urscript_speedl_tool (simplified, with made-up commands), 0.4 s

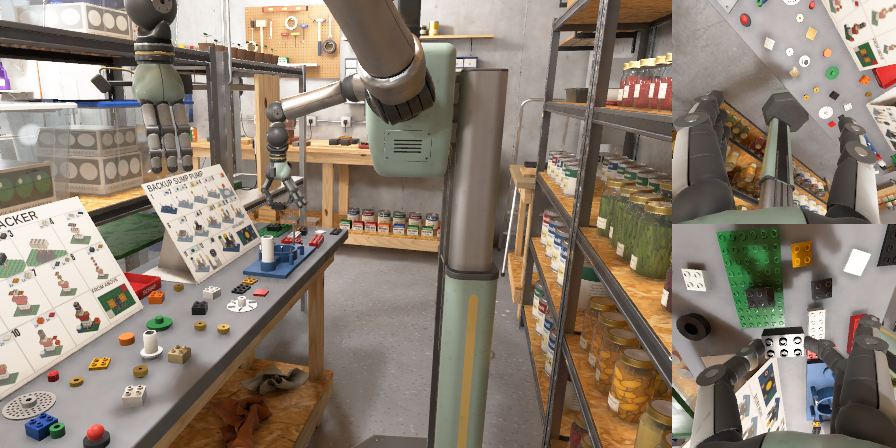R -198 378 1749, 1 100 1, 96 0 -27, 41, tips 0 -31 144, 23 87 141, 0 28 146, -23 87 141. L -284 104 831, 0 100 0, -48 0 88, 126, tips 0 76 145, 23 -74 147, 0 -74 147, -23 -74 147. Base. Camera 502, 0 25 97, 100 -1 0

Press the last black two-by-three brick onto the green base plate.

right: speedl(in_tool([0.138, -0.079, 0.074, 0.00, 0.00, 0.02]), a=5)
right: rq_move(202)
right: set_thumb([0.000, 0.000, 0.000])
right: set_index([0.000, 0.000, 0.000])
right: set_middle([0.000, 0.000, 0.000])
right: set_ring([0.000, 0.000, 0.000])
left: speedl(in_tool([0.000, 0.000, 0.000, 0.00, 0.00, 0.00]), a=5)
left: rq_move(0)
left: set_thumb([0.000, 0.000, 0.000])
left: set_index([0.000, 0.000, 0.000])
left: set_middle([0.000, 0.000, 0.000])
left: set_ring([0.000, 0.000, 0.000])
set_base([0.000, 0.000, 0.000])
